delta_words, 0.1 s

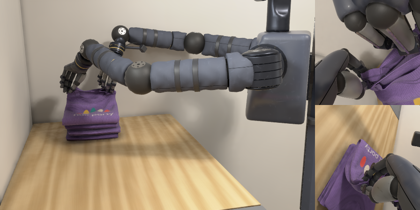R -190 265 1411, -29 95 14, 2 15 -99, 0, tips 16 43 123, 21 59 125, 4 53 125, -13 51 122, -28 53 109. L -334 270 1373, -40 92 0, 35 15 -93, 0, tips 9 -44 121, 19 -54 126, 3 -57 126, -13 -47 122, -28 -49 109. Base. Camera 1226, 0 23 97, 100 2 0

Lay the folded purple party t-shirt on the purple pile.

R down 4 away 3 tipaway 0t501510496i500491497m500496498r500501500l500500500 L left 1 down 3 away 3 tipaway 0t510476488i501519491m501512494r500499500l500499500 B500500500
